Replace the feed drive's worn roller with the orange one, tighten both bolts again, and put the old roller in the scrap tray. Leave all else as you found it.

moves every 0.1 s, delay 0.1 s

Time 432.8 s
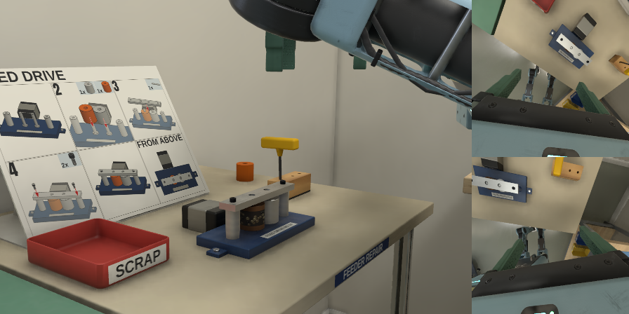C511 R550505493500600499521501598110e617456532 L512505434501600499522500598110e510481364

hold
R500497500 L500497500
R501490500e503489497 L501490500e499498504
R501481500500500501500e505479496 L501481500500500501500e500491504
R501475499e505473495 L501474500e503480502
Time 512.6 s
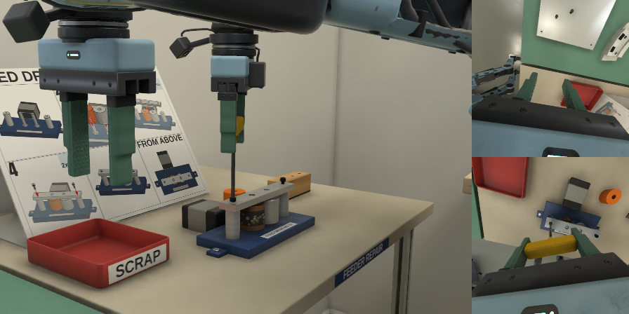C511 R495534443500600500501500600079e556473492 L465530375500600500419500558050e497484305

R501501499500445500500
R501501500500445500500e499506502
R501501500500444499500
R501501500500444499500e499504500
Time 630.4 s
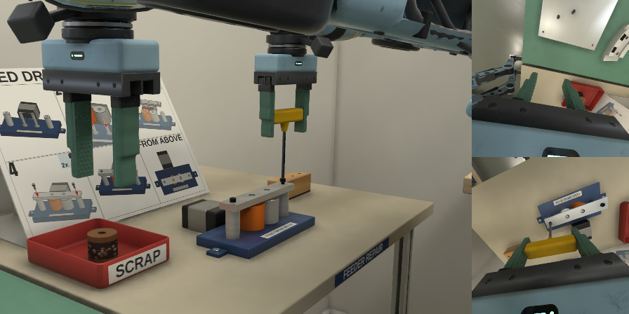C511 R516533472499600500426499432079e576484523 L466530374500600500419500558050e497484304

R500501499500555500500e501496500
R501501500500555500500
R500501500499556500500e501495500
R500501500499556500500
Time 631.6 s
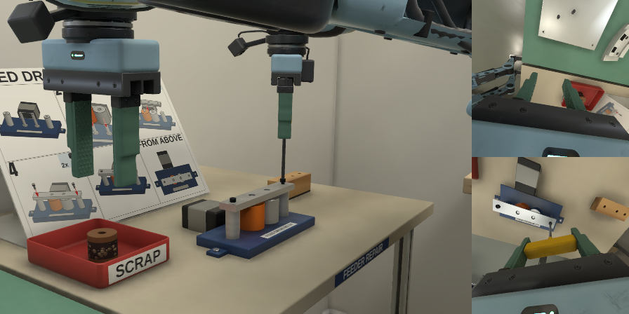C511 R516533472500600500516500599079e577477522 L466530374500600500419500558050e497484304

R500501500499556500500
R500501501499556500500
R500501501500555500500e502491499
R500501500500556500500
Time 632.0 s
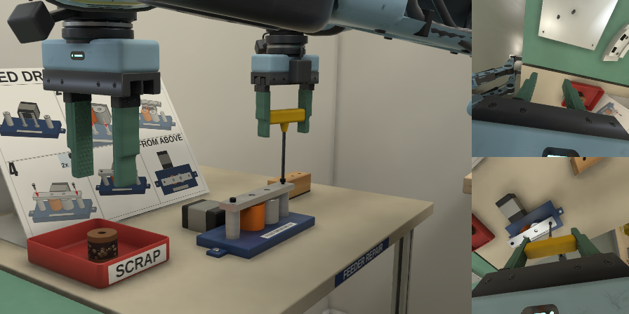C511 R516533473500600500584500555079e577475521 L466530374500600500419500558050e497484304

R500501500500556500500
R500500500500552500500
R500497501500532500500
R500494500500508500500e502494500
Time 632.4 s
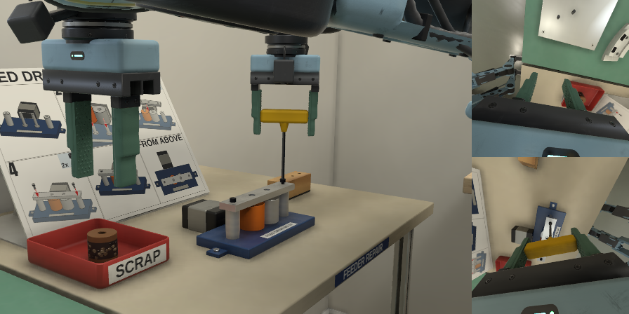C511 R516533473500600500597500478079e577472521 L466530374500600500419500558050e497484304

R500493500500479500500e501496499
R500497500501457500500e499503500
R500501500501446500500
R500500500500444500500e499508502
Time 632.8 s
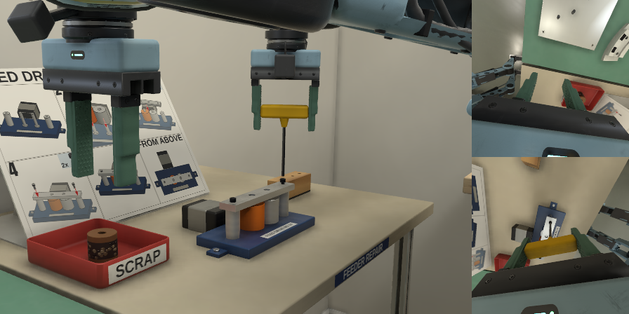C511 R516532473500600500600500499079e578471520 L466530374500600500419500558050e497484304

R500499500500445500500
R500500499500445500500
R500500499500444500500e499506501
R500500500500444500500
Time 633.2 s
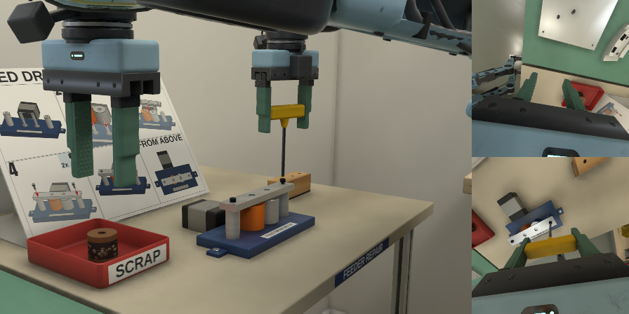C511 R516532473500600500568500573079e577475521 L466530374500600500419500558050e497484304

R500500500501445500500
R500501500501445500500e498506500
R500500499501444500500
R500500499500444500500
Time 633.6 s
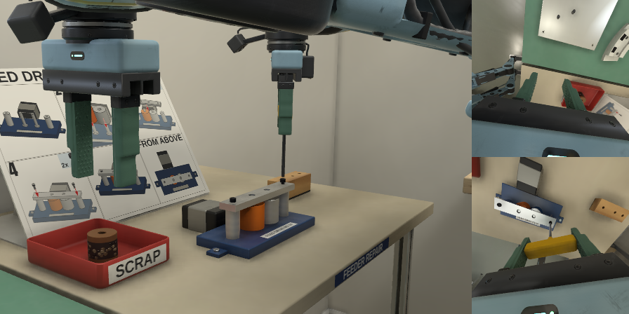C511 R516532472500600500493500600079e577478522 L466530374500600500419500558050e497484304

R501500500500444499500e499504500
R500501501500444500500
R500500500501444500500
R501501500501445500500e499504500
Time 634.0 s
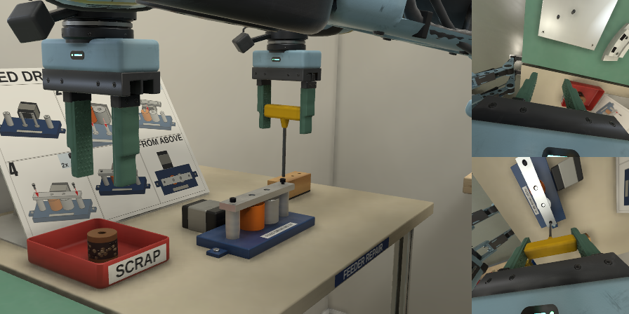C511 R516532472500600500422500562079e576480522 L466530374500600500419500558050e497484304

R500500500500445500500
R500500500500444500500
R500500500500444500500e499504500
R500499500500444500500
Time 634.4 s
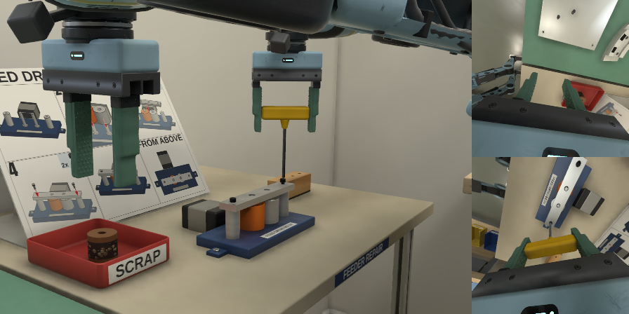C511 R516532472500600500401500485079e576483522 L466530374500600500419500558050e497484304

R500500501500444500500
R500501501500444500500e499504500
R500500500500445500500
R500499500501445500500e500500500
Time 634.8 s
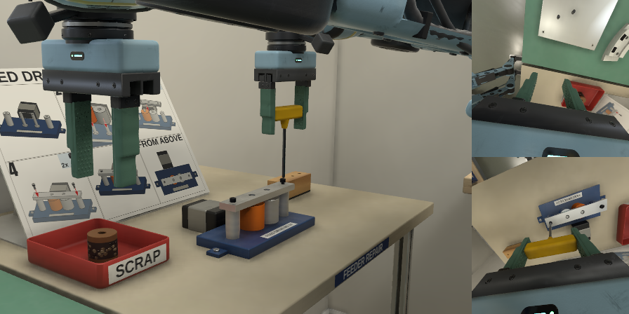C511 R516532473500600500444500417079e576484522 L466530374500600500419500558050e497484304

R499500500501444500500
R499500500500448500500
R500502500500467500500
R500503500
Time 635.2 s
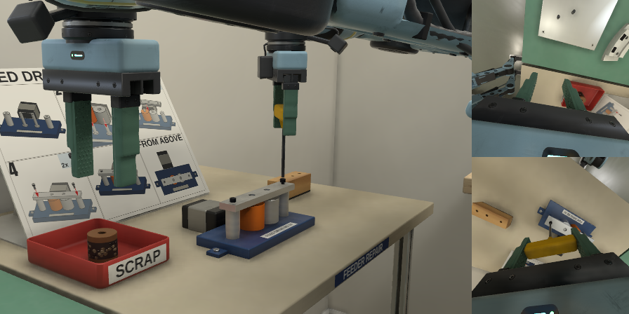C511 R516532472500600500521500402079e575486522 L466530374500600500419500558050e497484304

R500504500500498500500
R500504500
hold
hold
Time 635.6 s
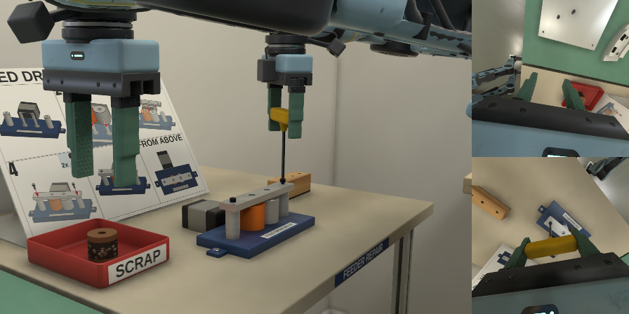C511 R516533472500600500532500405079e575487522 L466530374500600500419500558050e497484304

R500501500500523500500e502496501
R500501500500546500500
R500501500500555500500
R500501500500555500500e500497500
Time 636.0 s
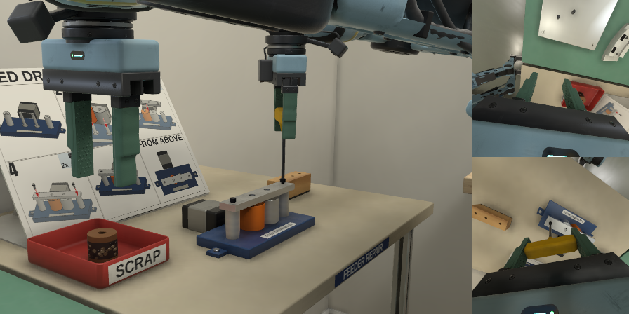C511 R516533472500600500499500400079e575486522 L466530374500600500419500558050e497484304

R501501500500556500500
R501501500500556500500
R500501500500556500500e501496500
R500501500500556500500
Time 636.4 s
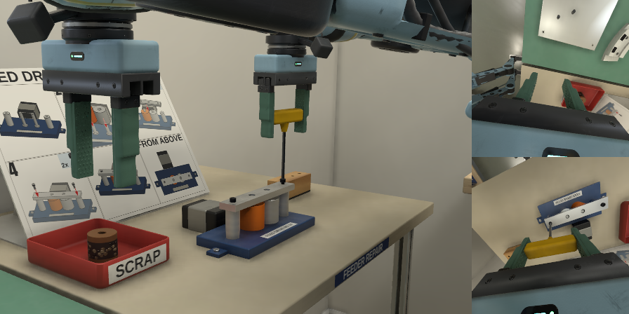C511 R516533472500600500426500432079e576485522 L466530374500600500419500558050e497484304

R500501500500556500500e501495500
R500501500500555500500
R500501500499555500500
R500501500499556500500e501495500
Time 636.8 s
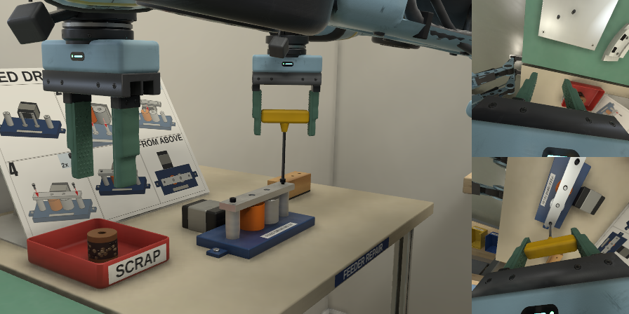C511 R516533472500600500400500508079e576483522 L466530374500600500419500558050e497484304

R500501500499556500500
R500501500500556500500
R500501500500556500500e500495499
R500501500500555500500
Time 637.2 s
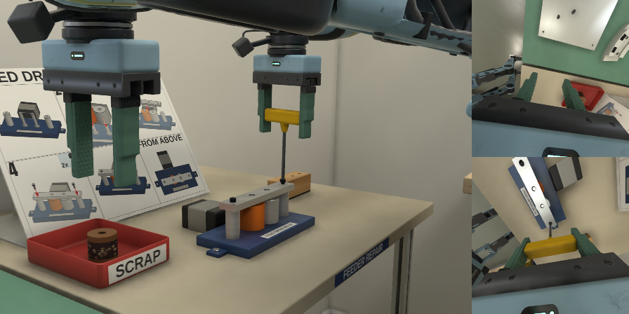C511 R516533472500600500439500579079e576481522 L466530374500600500419500558050e497484304

R500501500499555500500
R499501500499556500500e500495499
R499501500499556500500
R500501500500556500500
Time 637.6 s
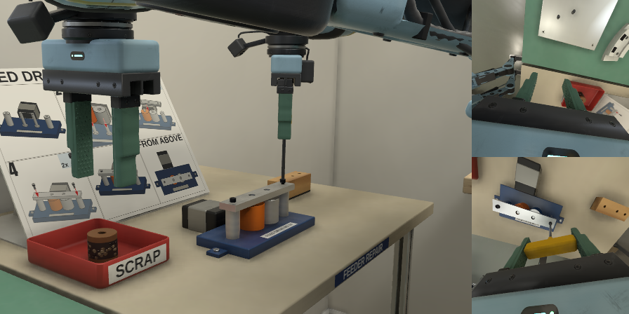C511 R516533472500600500516500599079e576479522 L466530374500600500419500558050e497484304

R500501500500556500500e501493499
R500501501500556500500
R500501501500556500500
R500501501500556500500e501494499
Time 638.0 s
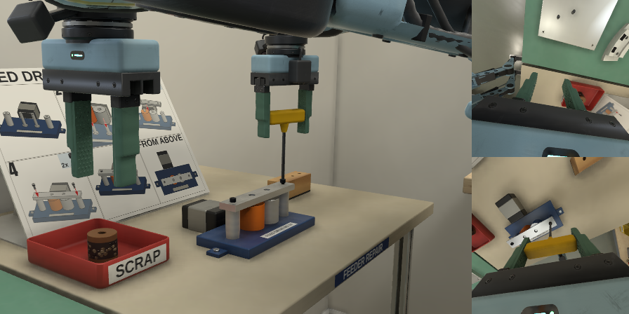C511 R516534473500600500584500555079e577476521 L466530374500600500419500558050e497484304

R500501501500555500500
R500501501500551500500e501491498
R500497500500533500500
R501494500501509500500
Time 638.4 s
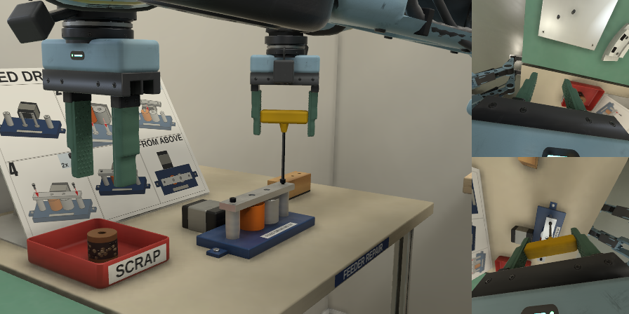C511 R516534473500600499598500478079e577474521 L466530374500600500419500558050e497484304

R500493500501479500500
R500497500500456500500
R500500500500446500500e500506502
R500500500500445500500
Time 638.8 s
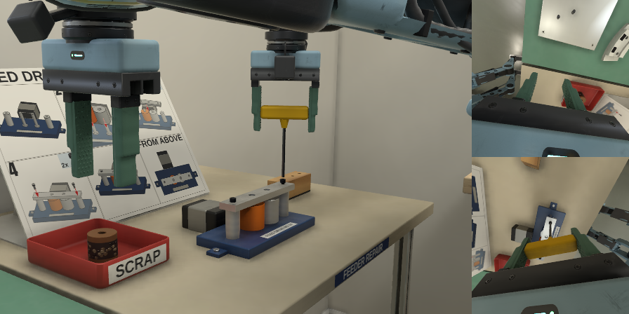C511 R516532473500600500600500500079e577474521 L466530374500600500419500558050e497484304

R500500500500445500500
R500500499500444500500e499506501
R500500500501444500500
R500500499501444500500
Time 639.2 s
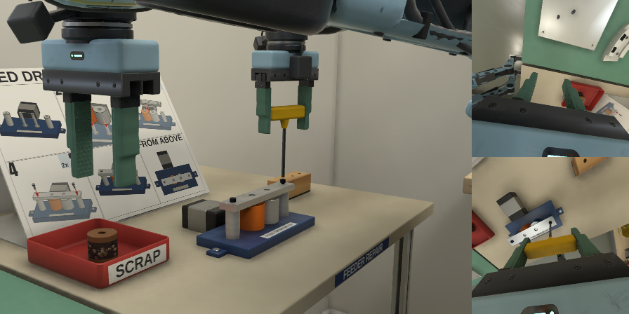C511 R516532473500600500568500573079e577477522 L466530374500600500419500558050e497484304

R500500499500444500500e498507500
R500500500500444500500
R500500500500445500500e499504500
R500501500501445500500
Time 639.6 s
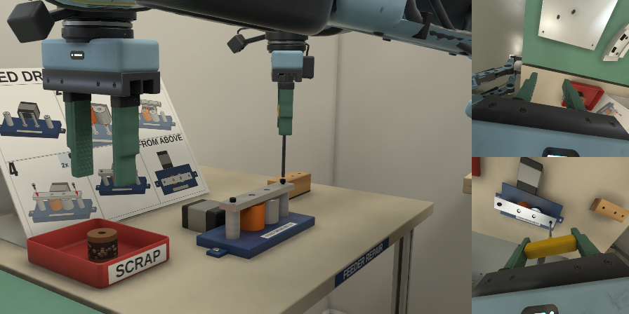C511 R516532472500600500492500600079e576479522 L466530374500600500419500558050e497484304

R500500500501444500500
R500500500500444500500e499504500
R500500500500444499500
R500500500500445500500
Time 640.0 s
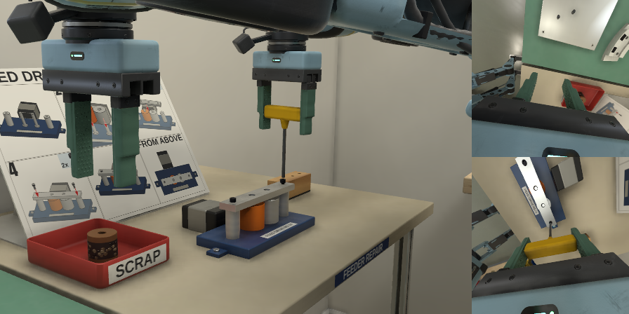C511 R516532472500600500422500562079e576482522 L466530374500600500419500558050e497484304

R500501500500444500500e500504501
R501500501501444500500
R501500500501444500500
R500500500500445500500e500503500
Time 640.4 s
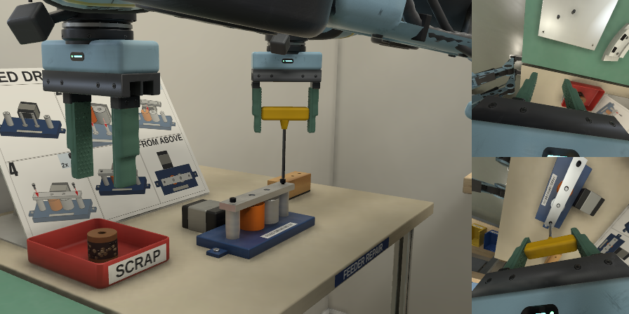C511 R516532472500600500401500485079e576483522 L466530374500600500419500558050e497484304

R499500500500445500500
R499499500500444500500
R500501500500444500500e499504500
R500500501500444500500
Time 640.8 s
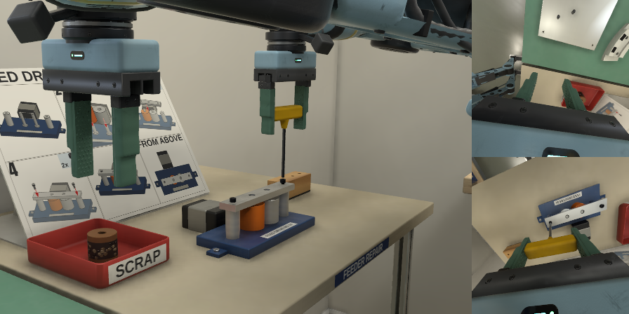C511 R516532472500600500444500417079e575485522 L466530374500600500419500558050e497484304

R500500501500444500500e500501500
R500500500500448500500
R500501500500467500500
R500503500
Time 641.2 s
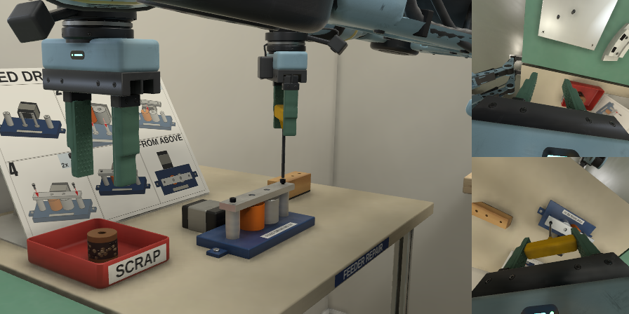C511 R516532473500600500521500402079e575486522 L466530374500600500419500558050e497484304

R500504500
R500504500500500500500
R500503500
hold
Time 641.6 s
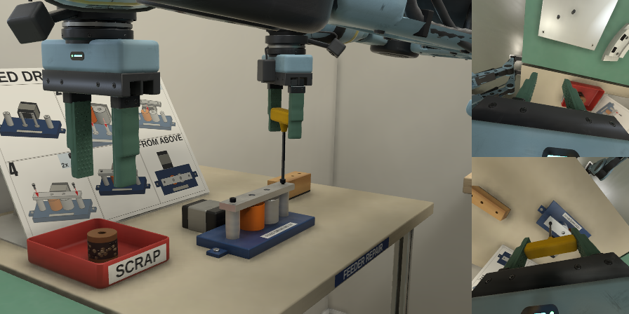C511 R516533472500600500532500405079e575488522 L466530374500600500419500558050e497484304

hold
R500501500500523500500
R500501500500546500500e500497500
R500501500500555500500
R501501500500555500500
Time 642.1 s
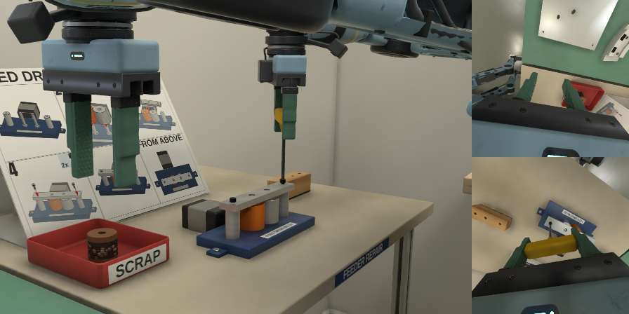C511 R516534472500600500499500400079e575487522 L466530374500600500419500558050e497484304

R501501500500556500500e502496501
R500501500500556500500
R500501500500556500500
R500501500500556500500e500497500
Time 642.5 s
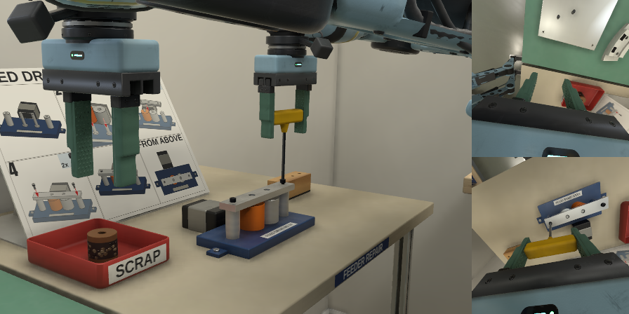C511 R516534472500600500426500432079e576486522 L466530374500600500419500558050e497484304

R500501500500556500500
R500501500499556500500e501494500
R500501500499555500500
R500501500500555500500
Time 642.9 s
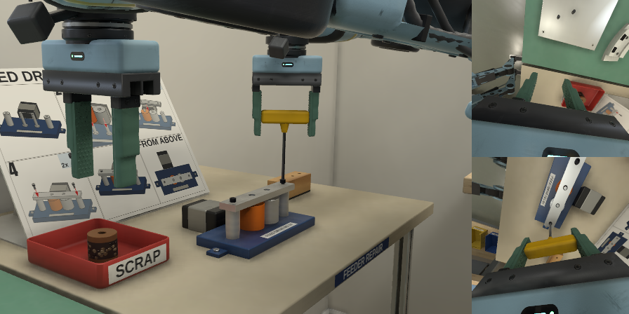C511 R516534472500600500400500509079e576484522 L466530374500600500419500558050e497484304

R500501500500556499500
R500501500500556500500e500495499
R500501500500556500500
R500501500499555500500
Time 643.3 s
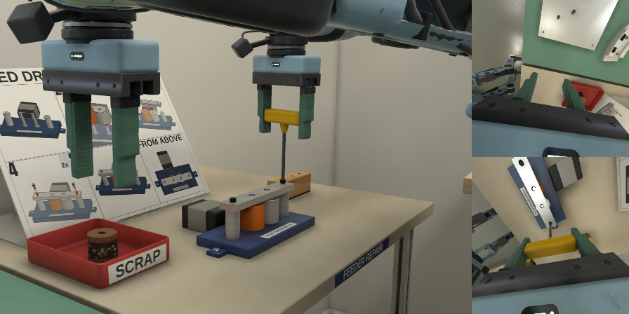C511 R516534472500600500439500579079e576482522 L466530374500600500419500558050e497484304

R500501500499555500500e501496500
R500501500500556500500
R500501500500556500500
R500501501499556500500e501495500
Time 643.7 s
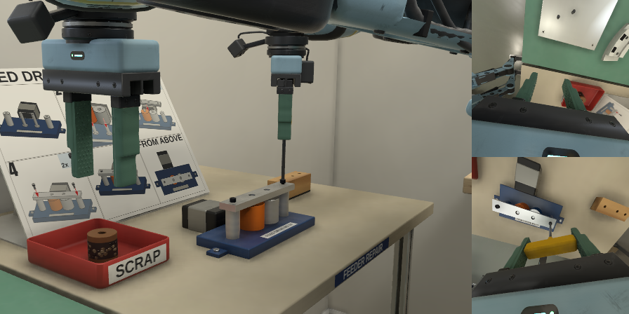C511 R516534472500600500516500599079e576480522 L466530374500600500419500558050e497484304

R500501501499556500500
R500501501500556500500
R500501500500556500500e501493499
R500501501500556500500
